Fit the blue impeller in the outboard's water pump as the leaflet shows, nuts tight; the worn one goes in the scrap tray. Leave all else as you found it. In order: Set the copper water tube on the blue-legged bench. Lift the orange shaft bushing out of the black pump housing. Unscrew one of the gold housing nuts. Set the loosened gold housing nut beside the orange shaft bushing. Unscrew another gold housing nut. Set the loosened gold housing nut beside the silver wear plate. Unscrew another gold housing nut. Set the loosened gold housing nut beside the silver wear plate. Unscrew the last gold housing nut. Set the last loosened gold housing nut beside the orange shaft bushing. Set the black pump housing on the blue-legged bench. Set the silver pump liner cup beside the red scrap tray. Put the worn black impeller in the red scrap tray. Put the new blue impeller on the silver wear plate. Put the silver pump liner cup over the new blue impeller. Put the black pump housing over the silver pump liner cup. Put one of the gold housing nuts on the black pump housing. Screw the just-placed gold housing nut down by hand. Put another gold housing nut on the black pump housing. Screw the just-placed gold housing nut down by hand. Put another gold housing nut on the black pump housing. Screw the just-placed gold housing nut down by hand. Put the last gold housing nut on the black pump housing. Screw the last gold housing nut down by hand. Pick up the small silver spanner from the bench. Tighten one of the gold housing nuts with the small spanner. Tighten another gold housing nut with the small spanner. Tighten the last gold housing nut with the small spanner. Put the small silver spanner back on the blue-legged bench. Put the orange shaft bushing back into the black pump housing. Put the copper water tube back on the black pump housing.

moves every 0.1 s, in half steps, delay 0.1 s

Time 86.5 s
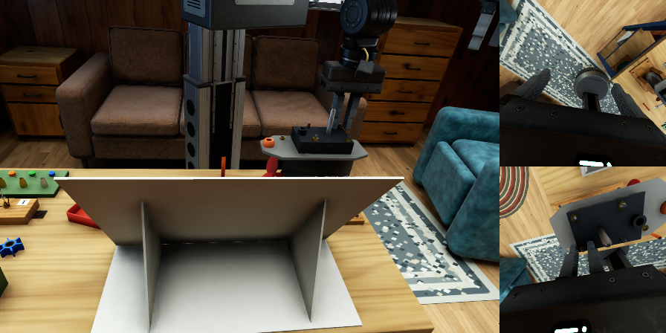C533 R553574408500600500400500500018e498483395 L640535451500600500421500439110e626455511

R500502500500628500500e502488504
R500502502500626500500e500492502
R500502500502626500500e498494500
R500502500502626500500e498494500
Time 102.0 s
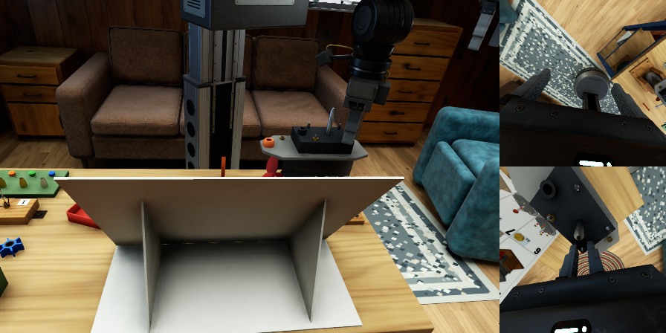C533 R555575395500600500546500589017e498485394 L640535451500600500421500439110e626455511

hold
R498502500500492500500
R500502500500450500500
R500502500500406500500
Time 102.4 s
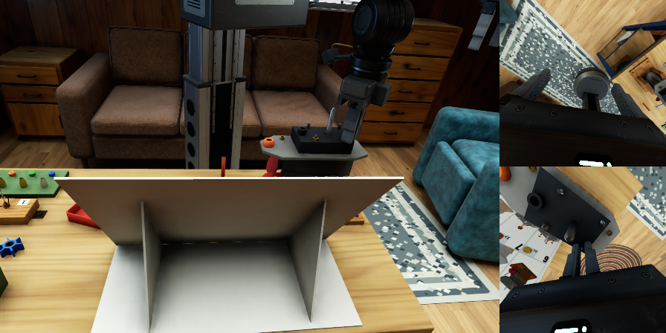C533 R555575395500600500555500584010e498484394 L640535451500600500421500439110e626455511

R500502500500380500500e507466512
R500502500500374500500
R500502500500372500500
R500502500500372500500e507466513
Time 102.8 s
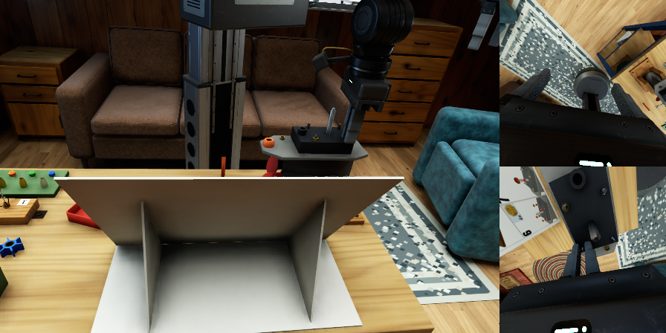C533 R555575395500600500477500597010e499479396 L640535451500600500421500439110e626455511

R500502500500374500500
R500502500500374500500e505478510
R500502500500374500500e498492502
R500502500500374500500
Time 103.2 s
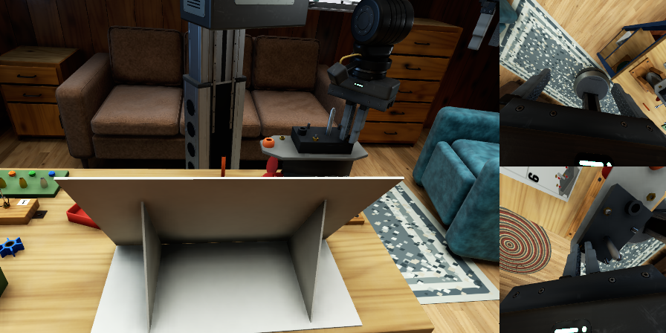C533 R555575395500600500411500546010e500476398 L640535451500600500421500439110e626455511

R500502500500372500500e498494500
R500502500500372498500e496500496
R500502500500374498500
R500502500500372500500e496494500
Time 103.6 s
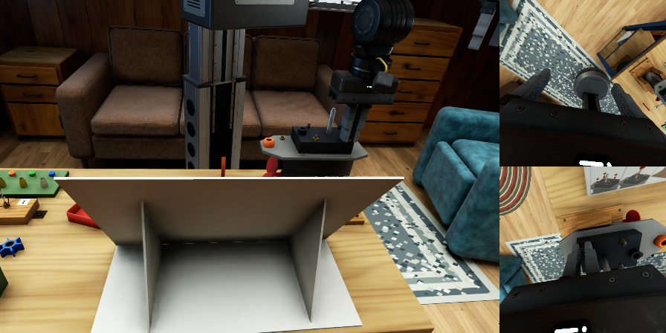C533 R555575395500600500408500461010e500475398 L640535451500600500421500439110e626455511

R500502500500374500500
R500502500500374500500e498496500
R500502500500374500500e496502496
R500502500500372500500
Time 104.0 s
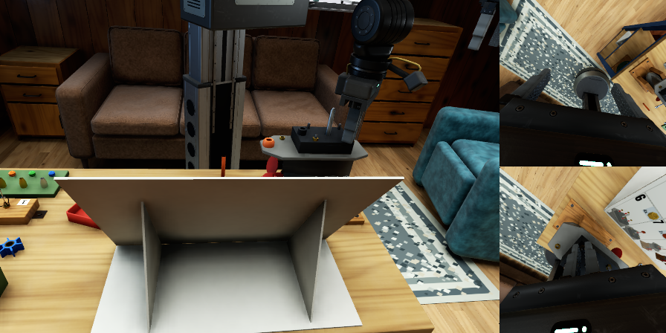C533 R555575395500600500460500408010e500475398 L640535451500600500421500439110e626455511

R500502500500372500500e496492500
R500502500500374500500e496492500
R500502500500374500500e496498498
R500502500500372500500e496498498
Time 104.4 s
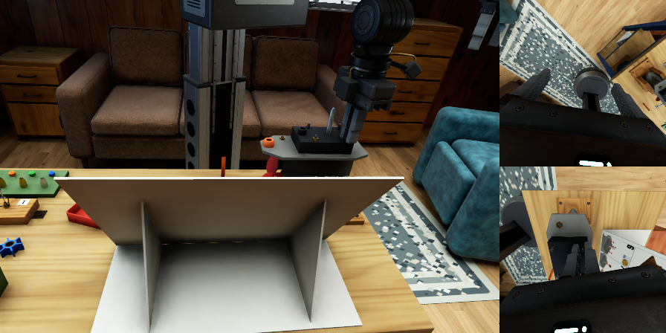C533 R555575395500600500554500416010e500475398 L640535451500600500421500439110e626455511

R500502500500372500500
R500502500500382500510
R500502500500422500508
hold
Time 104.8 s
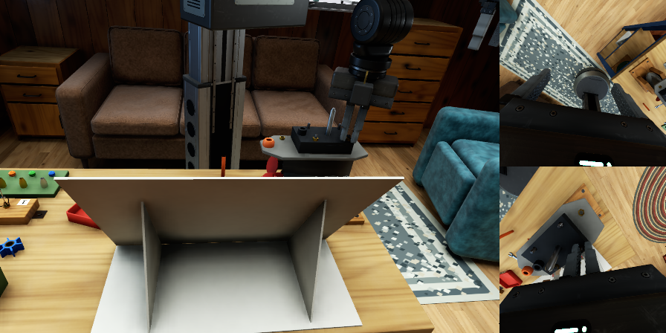C533 R555575395500600500599500483019e501473399 L640535451500600500421500439110e626455511

hold
R498502500500500500500
hold
hold
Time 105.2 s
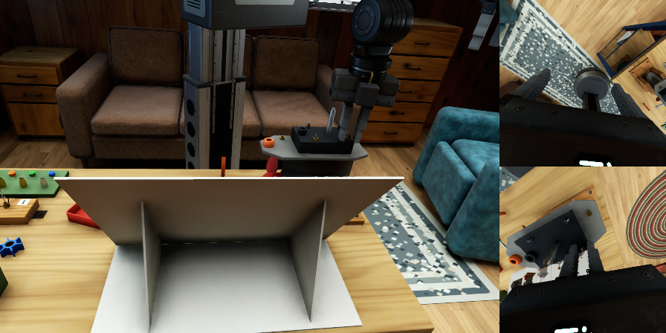C533 R555575395500600500600500490018e501473399 L640535451500600500421500439110e626455511

hold
R500502500500548500500
R500502500500598500500
R500502500500624500500
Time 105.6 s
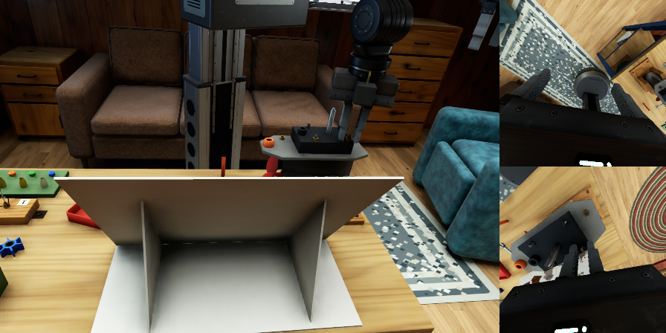C533 R555574395500600500592500460018e500475398 L640535451500600500421500439110e626455511

R500502500500626500500
R500502500500626500500
R500502500500626500500
R500502500500626500500
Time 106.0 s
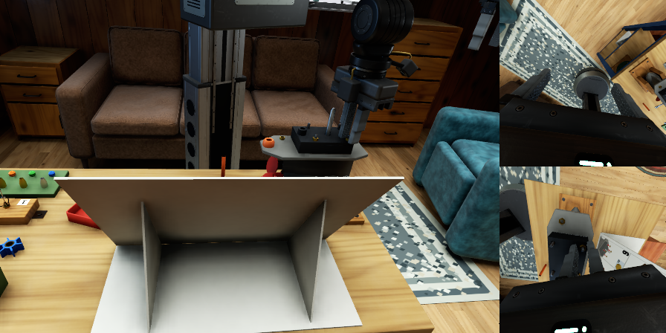C533 R555574395500600500539500408018e499480396 L640535451500600500421500439110e626455511

R500502500500628500500
R498504500500628500500e496506496
R498502500500628500500
R500502502500626500500e498494500
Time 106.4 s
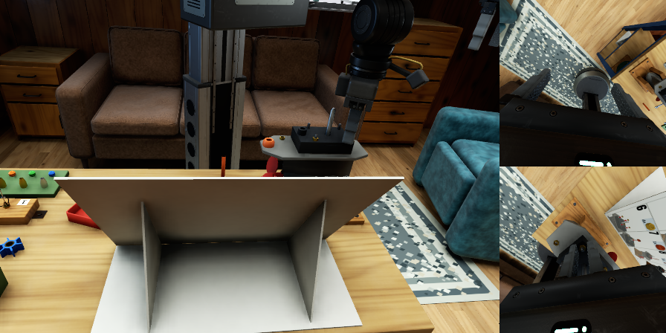C533 R554574395500600500445500416018e497485394 L640535451500600500421500439110e626455511

R500502502500626500500e500498500
R500502500500626500500e502486504
R500502500500628500500
R500502500500626500500e504492504
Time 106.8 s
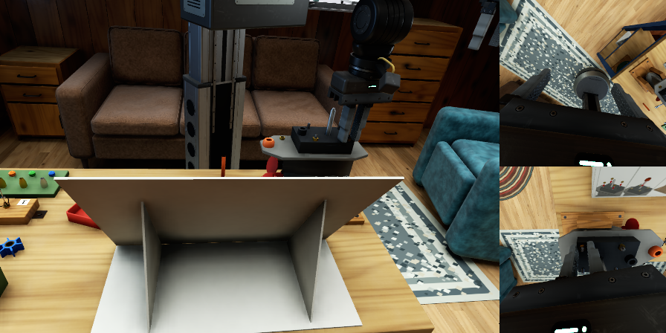C533 R555574395500600500401500489018e497485394 L640535451500600500421500439110e626455511

R500502500500626500500e498494500
R500502500500626500500e500492502
R498502502500628500500e498494500
R500502500500626500500e498494500
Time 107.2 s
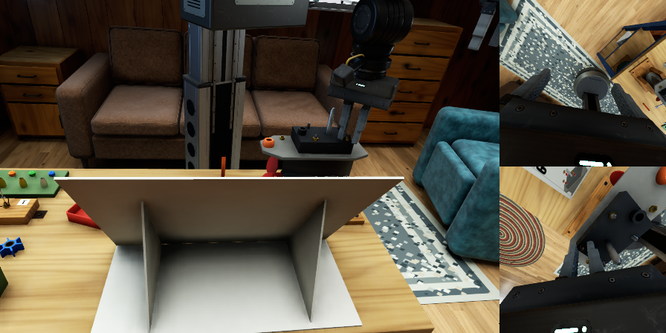C533 R554575395500600500427500568018e497484394 L640535451500600500421500439110e626455511

R500502500500628500500e502494502
R500502500500628500500e500500500
R500502500500628500500e500492502
R500502500502626500500
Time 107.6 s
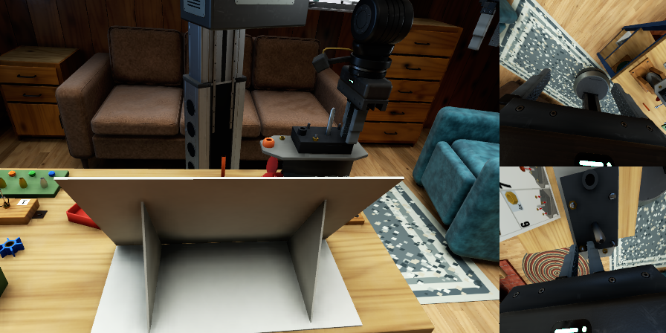C533 R555575395500600500506500600018e497485394 L640535451500600500421500439110e626455511

R500502500502618500483e500498500
R498502500500580500500
hold
R500500500500506500500
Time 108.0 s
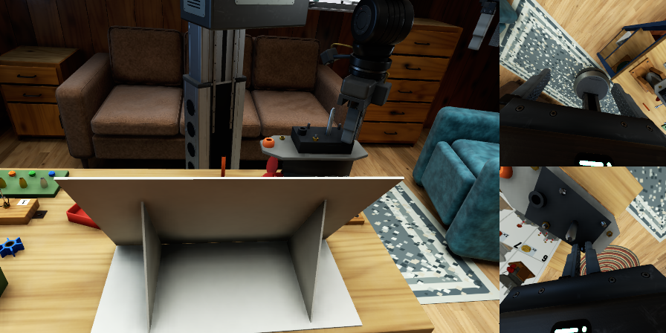C533 R554575395500600500558500582011e497485394 L640535451500600500421500439110e626455511

R500500500500492500500
R500500500500452500500
R500500500500406500500
R500500500500380500500e505466510
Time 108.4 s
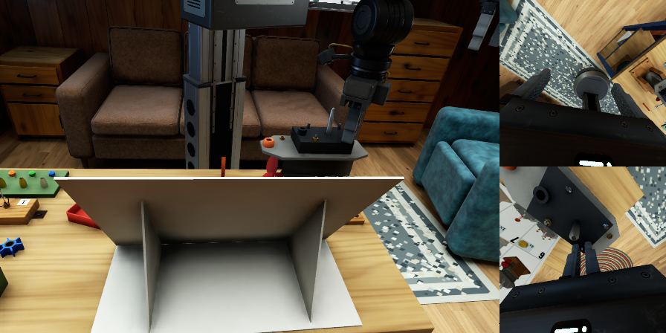C533 R555575395500600500531500595010e498484394 L640535451500600500421500439110e626455511

R500500500500374500500
R500500500500372500500
R500500500500372500500e507462515
R500500500500372500500
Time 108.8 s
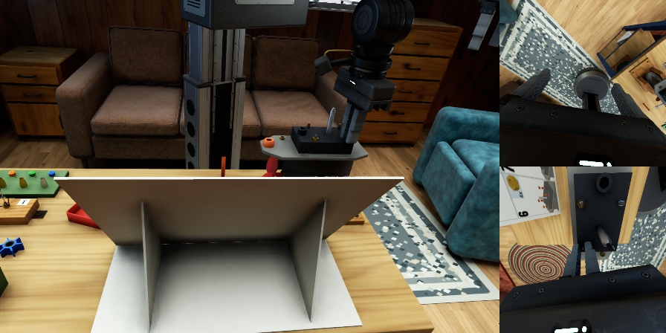C533 R555575395500600500457500590010e499480396 L640535451500600500421500439110e626455511

R500500500498372500500e503474510
R500500500498372500500e498488502
R500500500500372500500
R500500500500374500500e496494500
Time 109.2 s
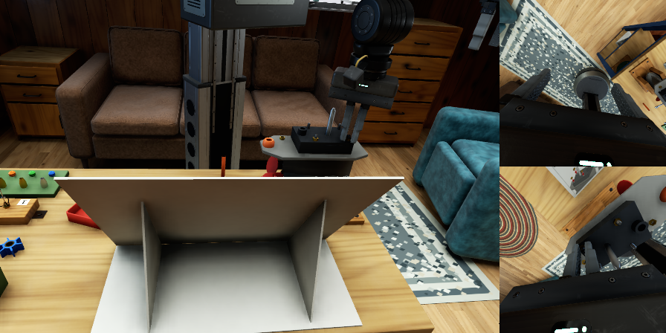C533 R555574395500600500401500514010e500475398 L640535451500600500421500439110e626455511

R500500500500372500500e494496498
R500500500500374500500e496498498
R500500500500374500500e498494500
R500500500500374500500
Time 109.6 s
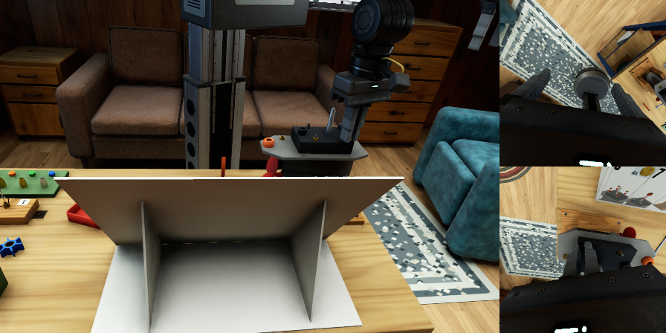C533 R555574395500600500425500433010e500476398 L640535451500600500421500439110e626455511

R500500500500374500500e496492500
R500500500500374500500e496498498
R500500500502372500500e496496498
R500500500502374500500e496492500
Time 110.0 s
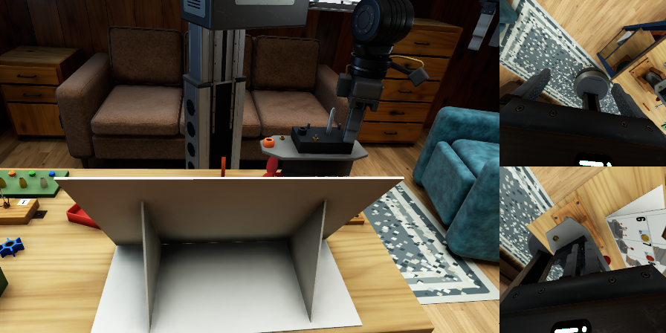C533 R555574395500600500503500400010e500476398 L640535451500600500421500439110e626455511

R500500500500374500500e498490502
R500500500500374498500e496492500
R500500500500372500500e496496498
R500500500500374500500
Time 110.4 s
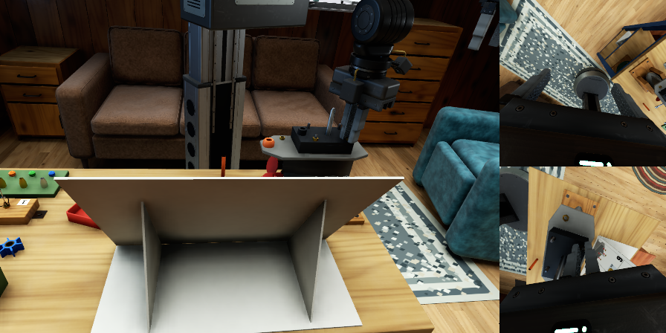C533 R555574395500600500571500430010e500475398 L640535451500600500421500439110e626455511

R500500500500382500510
R500502500500420500508
R498502500500464500500
R498502500
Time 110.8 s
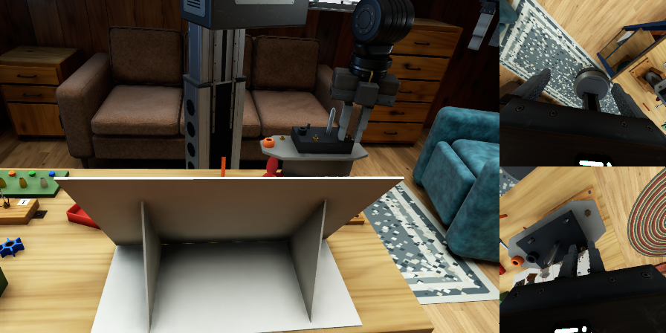C533 R555574395500600500600500490018e501473399 L640535451500600500421500439110e626455511

R498502500500508500500
R500502500500550500500
R500502502500594500500
R500502500500620500500
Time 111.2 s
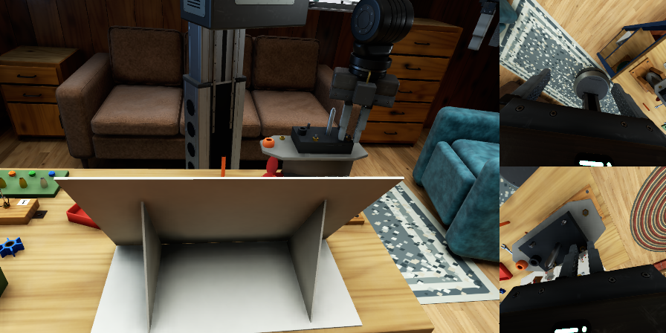C533 R555574395500600500592500460018e500475398 L640535451500600500421500439110e626455511

R500502500500626500500
R500502500500628500500
R498502500500626500500
R500502500500626500500
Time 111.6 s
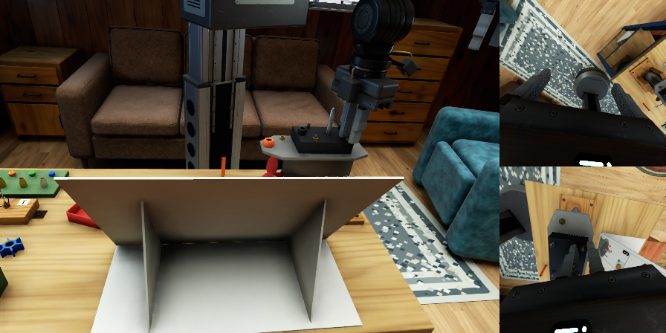C533 R555574395500600500528500404018e498481395 L640535451500600500421500439110e626455511

R500502500500626500500
R500504500500626500500e496508496
R500502500500628500500
R500502502500626500500e504492504
